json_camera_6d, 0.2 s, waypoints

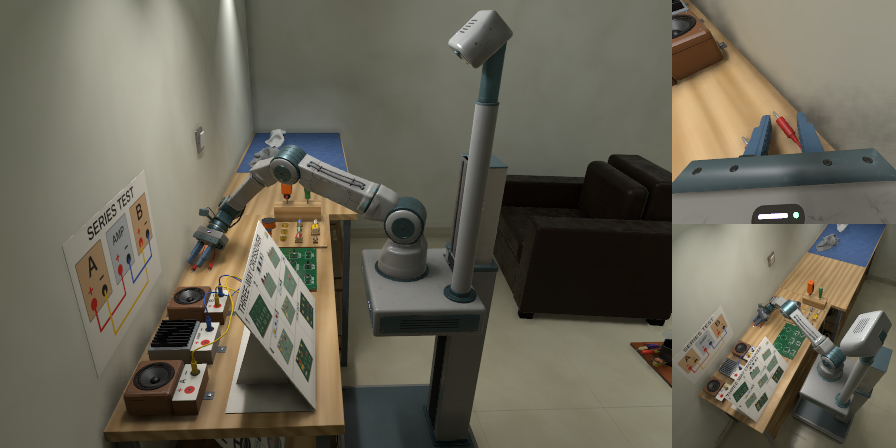R -468 125 1518, -44 81 -38, -85 -23 47, 32. Base. Camera 779, 1 -91 -42
{"arm": {"position": [-0.468, 0.125, 1.518], "rotation": [-0.294, -0.533, -0.794, -0.850, -0.234, 0.472], "gripper": 0.032}, "base": [0.000, 0.000, 0.000]}

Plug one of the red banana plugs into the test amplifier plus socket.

{"arm": {"position": [-0.469, 0.131, 1.520], "rotation": [-0.290, -0.531, -0.796, -0.855, -0.231, 0.465], "gripper": 0.032}, "base": [0.000, 0.000, 0.000]}
